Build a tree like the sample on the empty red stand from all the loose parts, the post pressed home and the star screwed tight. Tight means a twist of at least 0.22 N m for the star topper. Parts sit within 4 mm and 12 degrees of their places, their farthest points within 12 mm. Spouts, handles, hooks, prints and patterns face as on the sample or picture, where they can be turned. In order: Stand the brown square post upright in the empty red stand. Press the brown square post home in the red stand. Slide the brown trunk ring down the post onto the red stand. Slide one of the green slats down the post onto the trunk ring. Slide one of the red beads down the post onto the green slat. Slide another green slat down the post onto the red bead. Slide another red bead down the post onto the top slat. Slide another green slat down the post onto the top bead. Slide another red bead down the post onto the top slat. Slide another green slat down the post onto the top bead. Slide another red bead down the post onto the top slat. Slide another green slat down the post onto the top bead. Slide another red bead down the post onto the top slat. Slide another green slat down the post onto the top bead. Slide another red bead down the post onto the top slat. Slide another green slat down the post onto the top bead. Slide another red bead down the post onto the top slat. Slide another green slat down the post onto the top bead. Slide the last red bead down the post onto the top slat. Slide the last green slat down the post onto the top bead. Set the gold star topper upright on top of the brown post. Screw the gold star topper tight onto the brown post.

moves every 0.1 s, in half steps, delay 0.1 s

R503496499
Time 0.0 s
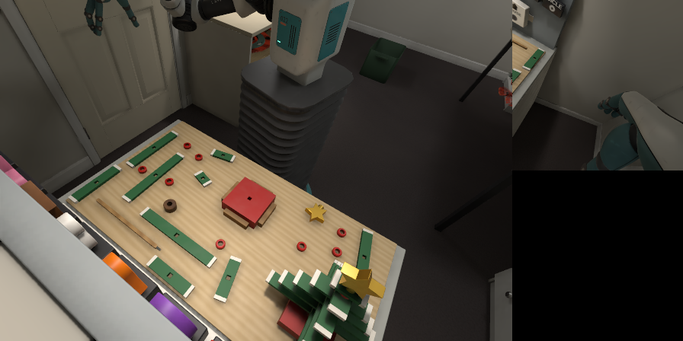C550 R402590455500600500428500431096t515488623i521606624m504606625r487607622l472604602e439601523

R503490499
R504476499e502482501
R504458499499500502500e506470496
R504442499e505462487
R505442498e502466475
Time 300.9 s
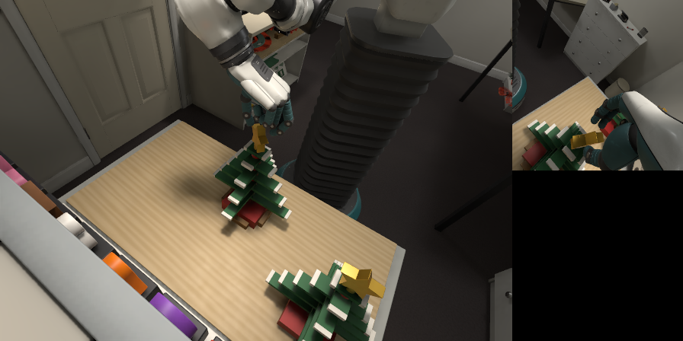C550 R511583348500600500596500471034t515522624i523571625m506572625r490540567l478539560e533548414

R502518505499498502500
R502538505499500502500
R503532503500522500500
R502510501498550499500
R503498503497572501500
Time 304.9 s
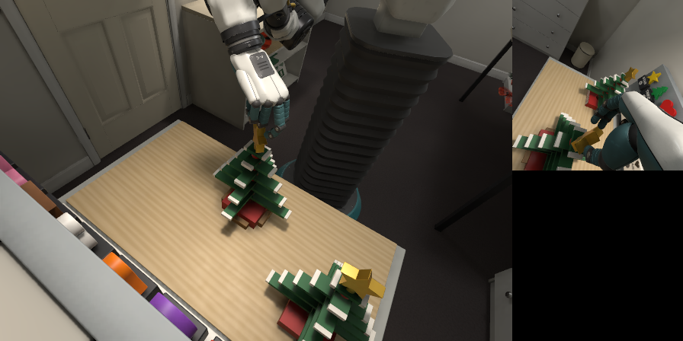C550 R511584349499600500578501438034t515522624i523571625m506571626r490541566l479539560e529561425

R503494503498428499500
R502496505500456500500
hold
hold
hold
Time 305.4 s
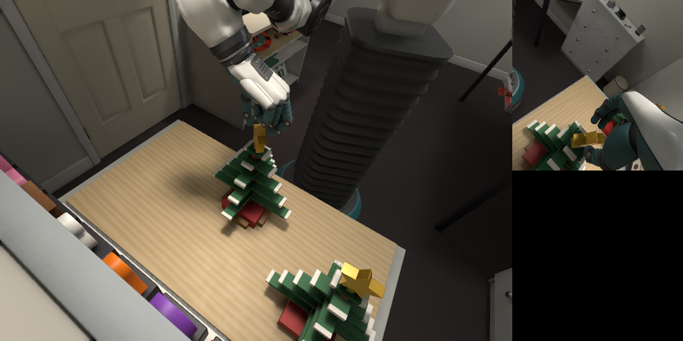C550 R511583349500600500595500469034t515522624i523571625m506571626r490541566l479539560e532550416

hold
R504518501500506500500
R506536502500514500500
R504532501499532502500
R504510501497554501500
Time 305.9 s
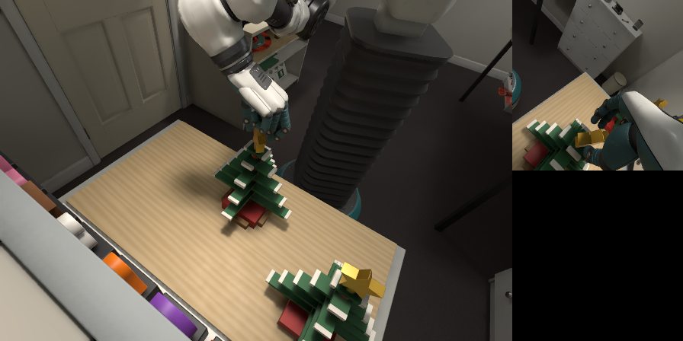C550 R511589348500600500591500459034t515522624i523571625m506571626r490541566l479539560e532556419

R503498503498578499500
R505494504498596499500
R506496500498604499500
R507496498498610499500
R506496496498612499500m499498499
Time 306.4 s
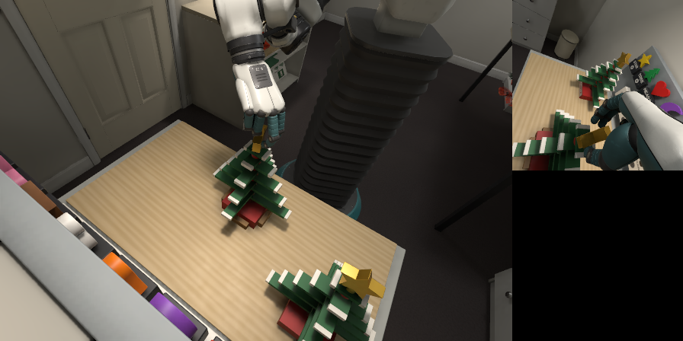C550 R511589348499600500533500405035t514522624i523571625m507573626r490541566l479539560e530573437

R506496496498614499500t501501500
R503496497500614500500t502501500m499497499
R503496499500616500500
R501496498500616500500m500497499
R501496498500618500500
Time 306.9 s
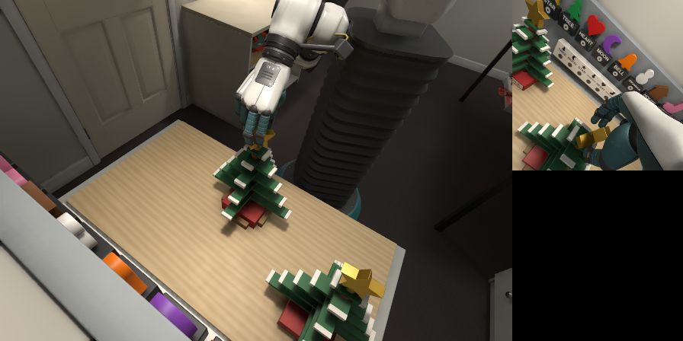C550 R511589347500600499438499421035t515522624i523571625m506572626r490541566l479539560e549583431

R500496500502618501500
R502496501502618501500
R502496501502618501500m500497499
R500496500502616501500t501502500
R499494502500602500500
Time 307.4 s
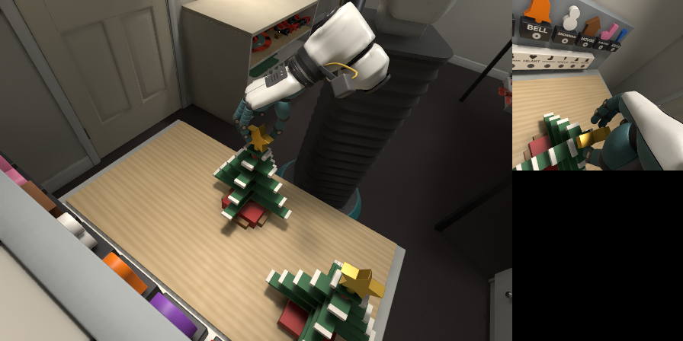C550 R510589347500600499401500512035t515522624i523571625m506572625r490541566l479539560e562572414

R501494503500580500500
R502480505500548500500
R503458503500516500500m500497499
R506456502500482500500
R506474502500454500500t500501500m500499500
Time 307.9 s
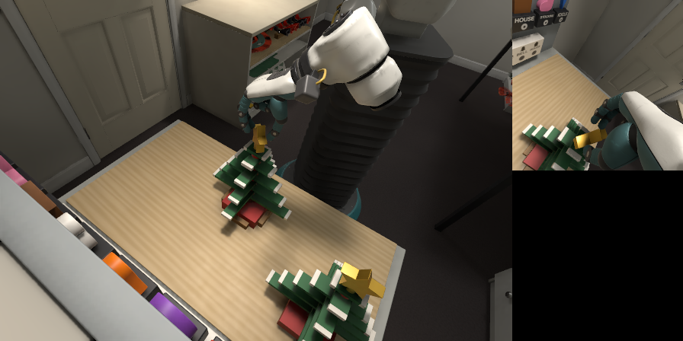C550 R510584347500600499410500544032t516523624i523571625m506569624r490541566l479539560e562562407

R506494502502424501500t499499500m500502501
R504498501502402501500
R506498502500390500500
R505496504500386500500
R507496505500384500500
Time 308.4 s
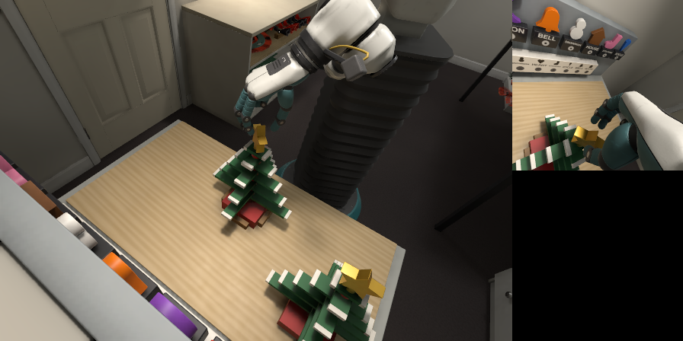C550 R511584347500600500407500463034t515522624i523571625m506571625r490541566l479539560e558577420

R507496505499382502500
R505496504499382502500
R505496504500384500500
R504496506501386498500
R504496506501384498500
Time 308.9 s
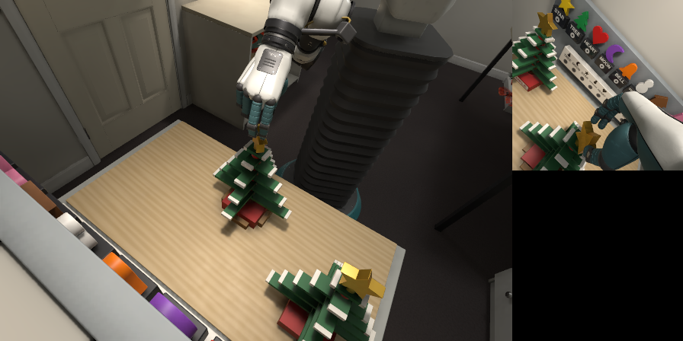C550 R512584348499600500483500401034t515522624i523571625m506571625r490541566l479539560e537578435

R502496507501384498500
R501496504501384498500
R499494504501390498500
R499494504501396498500
R501496504500404500500
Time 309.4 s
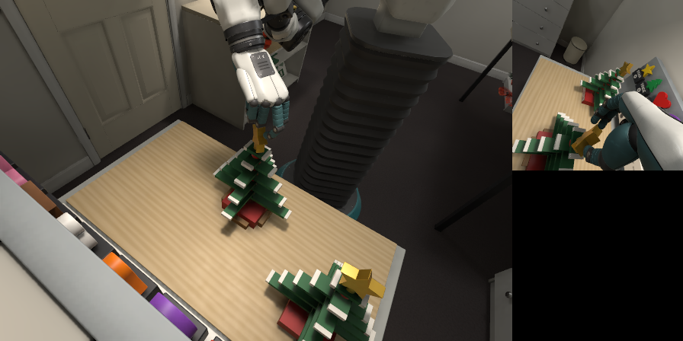C550 R511583348500600500572501431034t515522624i523571625m506571625r490541566l479539560e528563427

R503496503500418500500
R503496503500440500500
R502494505500470500500
hold
hold
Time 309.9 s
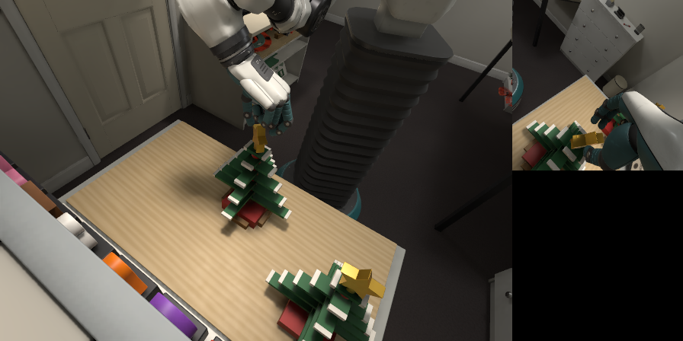C550 R511583349500600500595500468034t515522624i523571625m506571625r490541566l479539560e532550416

R503496503
R504500501
R504518501
R504536501499504502500
R503532503499524502500
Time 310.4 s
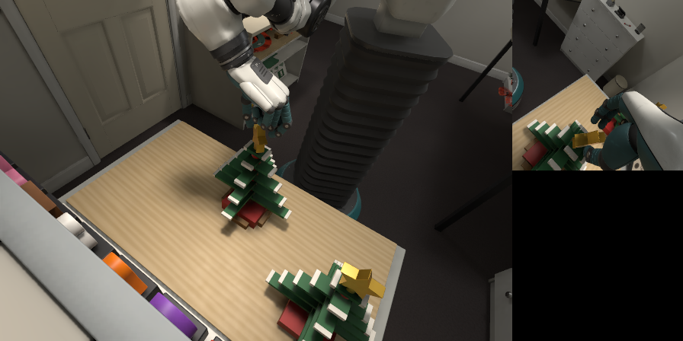C550 R511587348500600500594500467034t515522624i523571625m506571625r490541566l479539560e532552416

R503512503500548500500
R503498503498574499500
R506494502498590499500
R506494500498600499500
R507494498498606499500
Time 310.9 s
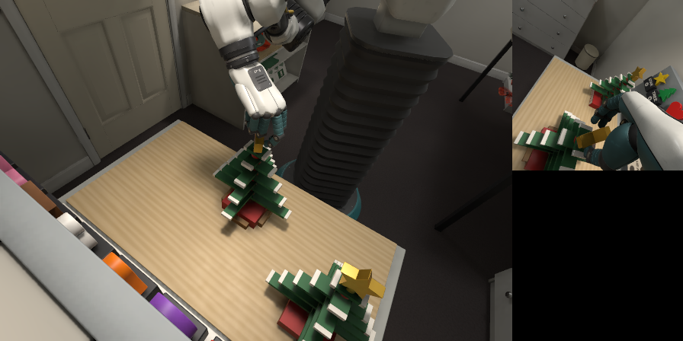C550 R511589348499600500556501417035t514522624i523571625m507573626r490541566l479539560e529569433

R505496498498612499500
R505496498498614499500t501501500
R505496498498614499500m500498499
R503496497500616500500t502501500
R503496499500602500500m499497499
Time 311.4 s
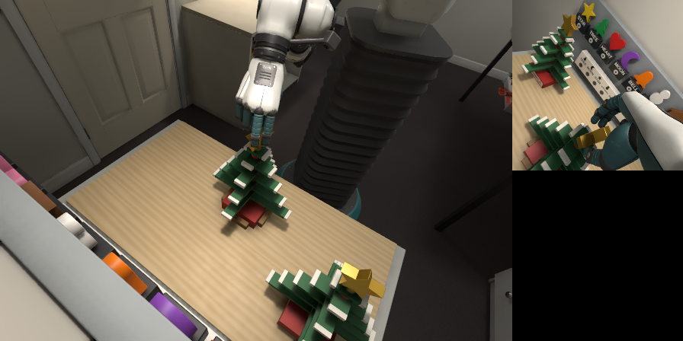C550 R511589347500600499462499408035t514522625i523571625m507573625r490541566l479539560e543582435

R503494499500572500500
R502496501502548501500
R501496503502540501500m500497499
R502496501502538501500t502502499
R502496501502538501500
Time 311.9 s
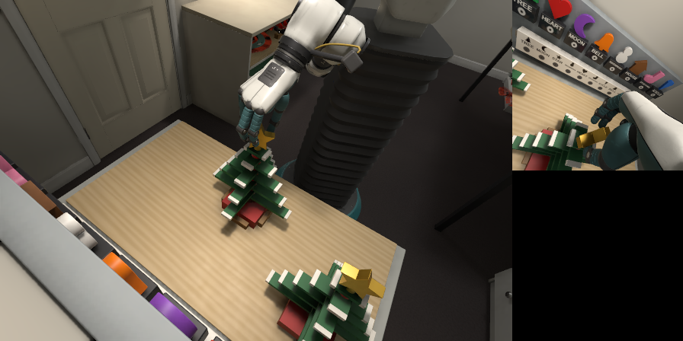C550 R511589347500600499423500436035t516522624i523571625m506572625r490541566l479539560e554582427

R502496501500556500500
R502496501500584500500t501502500
R500496500500604500500t500502500
R500496500500614500500m500497500
R499496502500606500500
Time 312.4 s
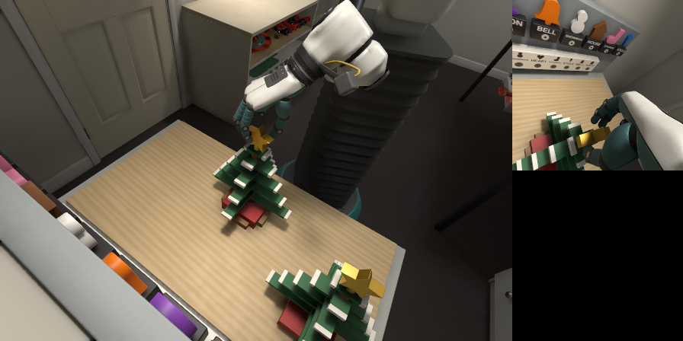C550 R510589347500600499400500505034t515522624i523571625m506572625r490541566l479539560e562573415

R501496504500586500500
R501484504500554500500t500501500
R503464503500520500500
R503456503500488500500m500497499
R506472502500460500500
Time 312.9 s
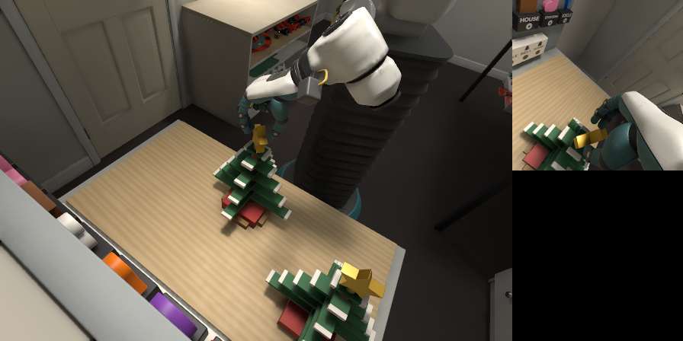C550 R510584347500600500409500542032t515523624i523571625m506569625r490541566l479539560e562562407

R506490502500432500500t500499500m500501500
R504498501500406500500m500502500
R503496503499390502500
R505496504499386502500
R507496505501386503500m500501500
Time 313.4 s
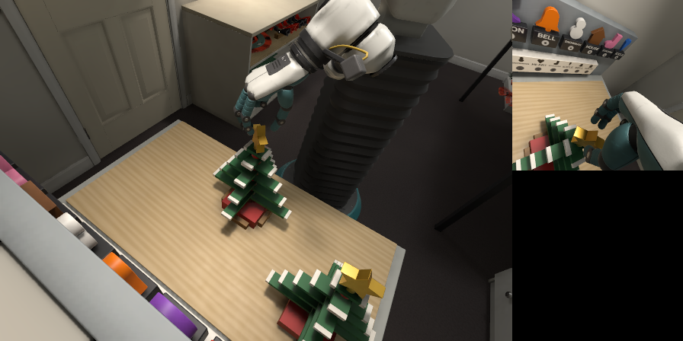C550 R511584347500600500407500464034t515522624i523571625m506571625r490541566l479539560e558577420

R508496503502384501500
R505496504500382500500
R505496504500382500500
R504496506500384500500
R504496506501384498500
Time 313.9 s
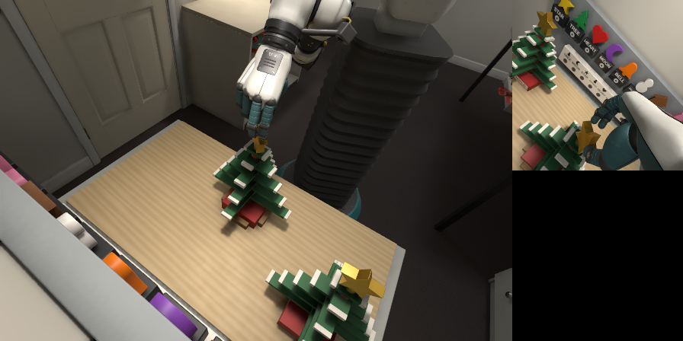C550 R511583348498600500483500401034t515522624i523571625m506571625r490541566l479539560e538578434

R502498507501386498500
R501496504501384498500
R499496504501388498500
R499494504501396498500
R501496504501404498500
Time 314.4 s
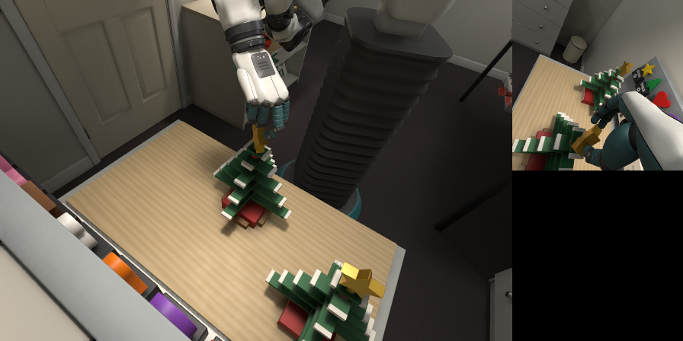C550 R511584348499600500572501430034t515522624i523571625m506572625r490541566l479539560e529563427

R501496503500416500500
R503496503500434500500
R502494505500462500500
hold
R502496505
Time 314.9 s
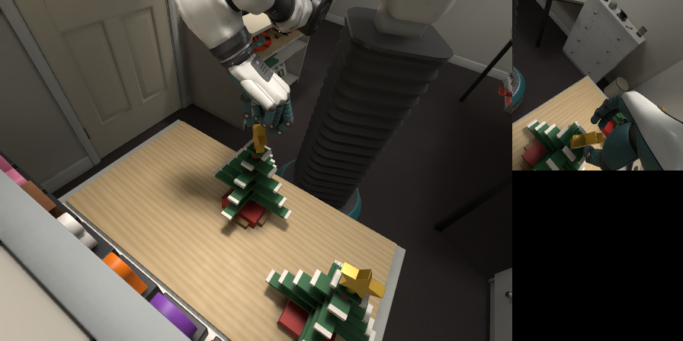C550 R511583349500600500596500471034t515522624i523571625m506572625r490541566l479539560e532549415

hold
hold
R504510501
R503532503500504500500
R503536503500520500500
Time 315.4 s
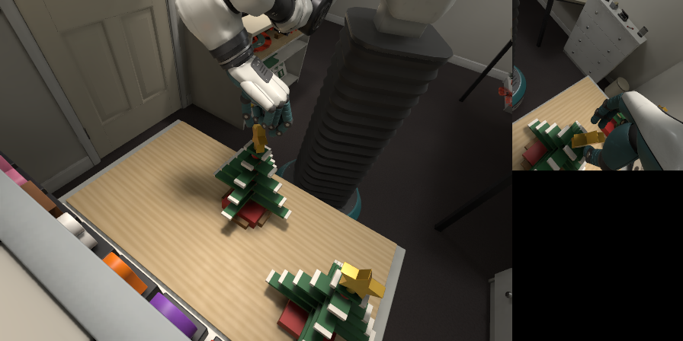C550 R511587349500600500595500470034t515522624i523571625m506572625r490541566l479539560e533550415

R503518503499542502500
R503500503499566502500
R506494502498586499500
R506494500498598499500
R506496500498604499500
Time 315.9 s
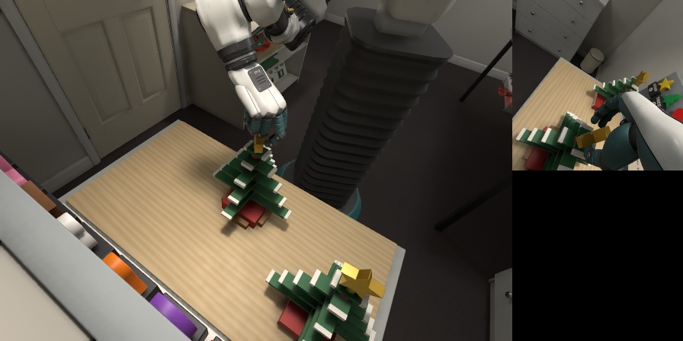C550 R511589349499600500562501422035t515522624i523571625m507573625r490541566l479539560e529568432

R507496498498608499500m500498500
R505496498498612499500
R506496496498614499500t501501501m499497500
R503496497498618499500
R503496497500618500500m499497499
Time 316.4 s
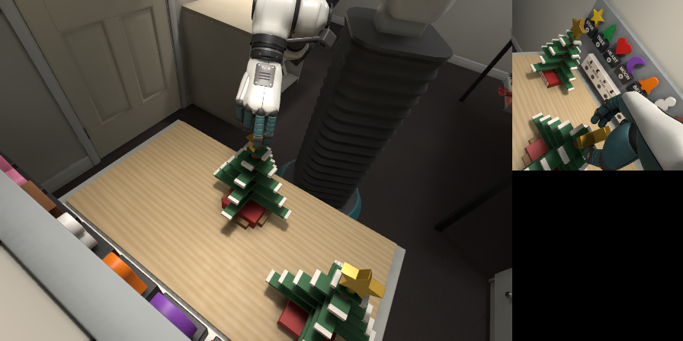C550 R511589348500600499470499405035t514521625i523571625m506572626r490541566l479539560e541582436

R501496498500618500500m500497499
R501496498502618501500
R500496500502616501500t502502499m500497499
R500496500502616501500m500496499
R499496502502616501500
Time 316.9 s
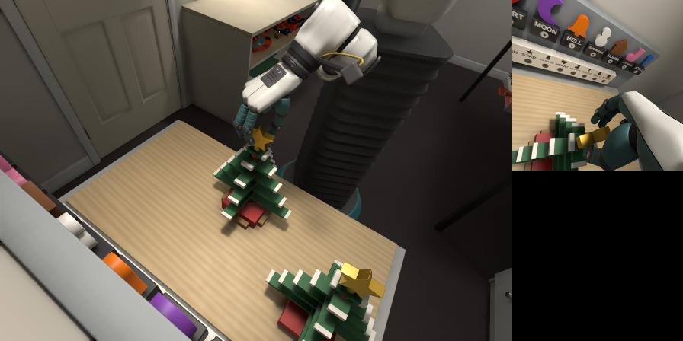C550 R510589347500600499403500476035t515522625i523571625m506572626r490541566l479539560e560578420

R501496503502610501500
R501496503500592500500
R503488503500566500500m499497499
R503468503t500502500
R504454501500498500500
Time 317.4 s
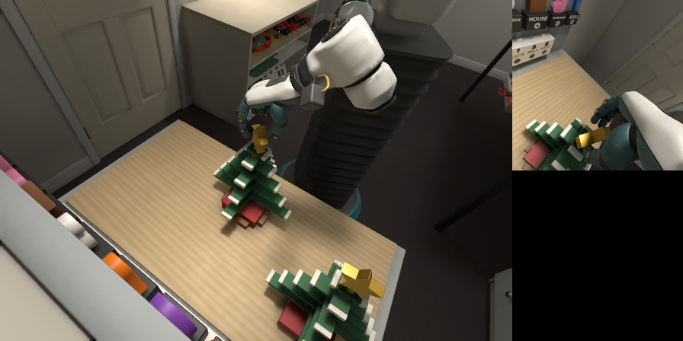C550 R510588347500600500410500543034t516522624i523571625m506571625r490541566l479539560e562564408

R506466502500466500500
R505486504502448501500t499500500m500501500
R503496503502448501500t499499500m501502501
R502496501500456500500m501502501
R504498501500462500500t500499500
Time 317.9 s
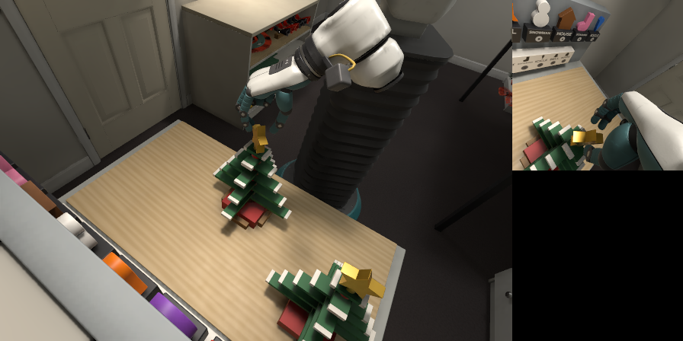C550 R510583347500600500400500508033t515523624i523571625m506570625r490541566l479539560e562570412

R504498501500462500500m500501500
R504496501500462500500
R506496502500454500500
R505496504500426500500
R505496504500400500500
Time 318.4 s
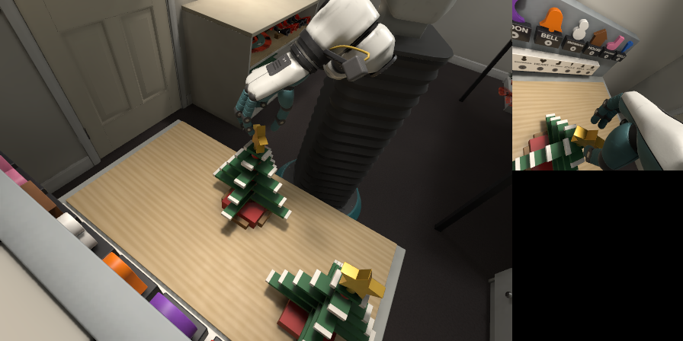C550 R511584347500600500406500466034t515522624i523571625m506571625r490541566l479539560e559577419

R504496506500388500500
R505496504500384500500
R505496504500382500500
R505496504498382499500
R504496506499384497500
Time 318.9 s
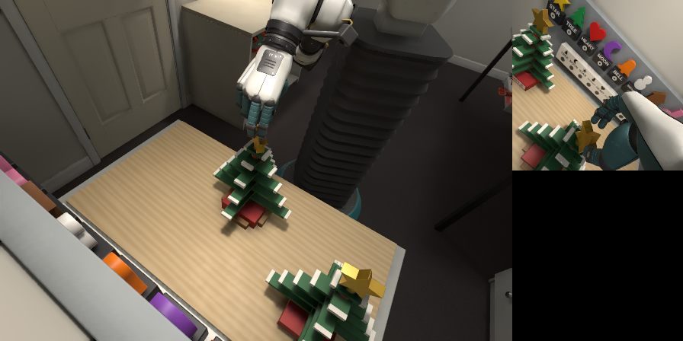C550 R511584348499600500479500402034t515522624i523571625m506571625r490541566l479539560e538579434

R504494506501384498500
R502494505501388498500
R501494504501392498500
R499496504501396498500
R499496504501400498500
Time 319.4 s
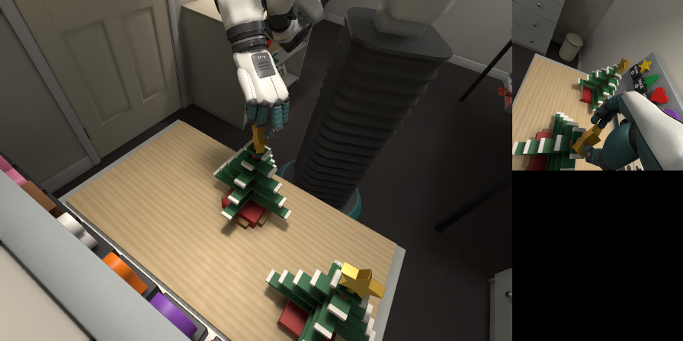C550 R511584349499600501568501427034t515522624i523571625m506571625r490541566l479539560e528564428

R501496504500410500500
R503494503498426499500
R503494503500452500500
R502494505500478500500
hold
